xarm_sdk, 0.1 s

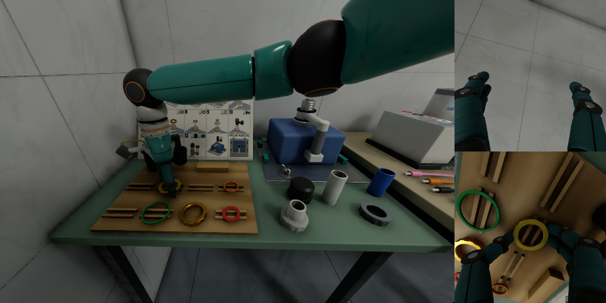R 534 -48 11, 1 -1 -100, 100 3 1, 52, tips 0 -35 145, 12 35 147, -12 34 147. L 357 34 901, 91 40 -10, 0 -22 -97, 126, tips 0 75 145, 12 -74 147, -12 -74 147. Base. Head -27 29. Camera 186 -42 279, 78 -40 -48, -46 -89 0
right.set_servo_cartesian([533.7, -48.1, 10.6, 179.7, 0.8, 91.6])
right.set_gripper_position(349)
right.move_thumb(0.0, -34.7, 145.4)
right.move_index(11.5, 34.7, 146.5)
right.move_middle(-11.5, 33.8, 146.6)
left.set_servo_cartesian([357.0, 34.0, 901.2, -95.6, -11.8, -65.3])
left.set_gripper_position(850)
left.move_thumb(0.0, 75.1, 145.4)
left.move_index(11.5, -74.1, 146.5)
left.move_middle(-11.5, -74.1, 146.5)
base.move(0.0, 0.0, 0.0)
head.move(-27.2, 28.5)

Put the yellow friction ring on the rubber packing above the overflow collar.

right.set_servo_cartesian([533.7, -48.2, 11.6, 179.8, 0.9, 91.6])
right.set_gripper_position(249)
right.move_thumb(0.0, -30.3, 145.4)
right.move_index(11.5, 32.3, 146.5)
right.move_middle(-11.5, 30.0, 145.7)
left.set_servo_cartesian([356.9, 34.1, 901.4, -95.6, -11.8, -65.3])
base.move(-0.1, 0.0, 0.0)
